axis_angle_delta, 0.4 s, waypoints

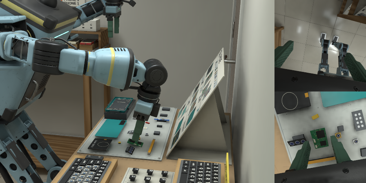R 552 -405 892, -23 0 -97, 1 100 0, 44. L 329 231 1105, 0 0 -100, 0 -100 0, 110. Base. Camera 757 -1616 1405, -16 94 -29, 98 17 1

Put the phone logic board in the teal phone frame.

right position: -0.4 -0.1 -2.0; rotation: 0.10 -0.99 0.02 0.1; gripper: 4.0
left position: 0.0 0.0 0.0
base: 0.0 0.0 0.0
